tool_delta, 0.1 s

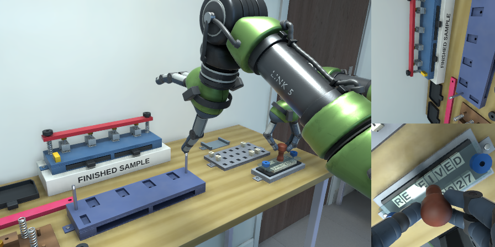R 314 383 864, 4 100 0, 100 -4 9, 20, tips 0 -18 143, 12 19 146, -12 20 146. L -16 181 571, -48 55 68, 31 83 -45, 126, tips 0 75 145, 12 -74 147, -12 -74 147. Base. Camera 471, 1 34 94, 100 -2 0

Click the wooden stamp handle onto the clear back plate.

R500501497500500500485t500527487i500476490m500475490 L500500500
